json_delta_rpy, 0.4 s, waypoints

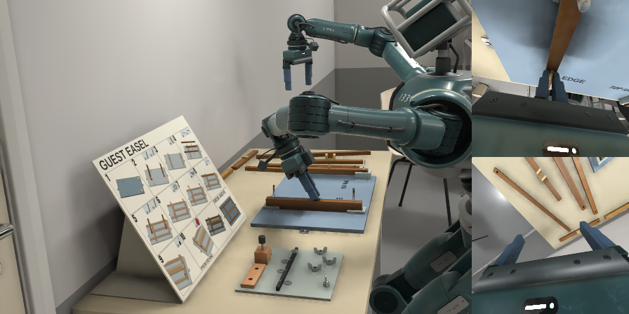R 481 -404 1053, -1 -1 -100, 42 91 -1, 110. L 346 131 835, -47 2 -89, -3 -100 0, 8. Base. Camera 111 1533 1323, 29 -92 -26, -96 -29 -6

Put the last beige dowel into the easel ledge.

{"left": {"position": {"x": 0.0, "y": 0.2, "z": 6.0}, "grip": 0.00}, "base": {"forward": -0.2, "left": 0.2, "turn_left": 0.0}}
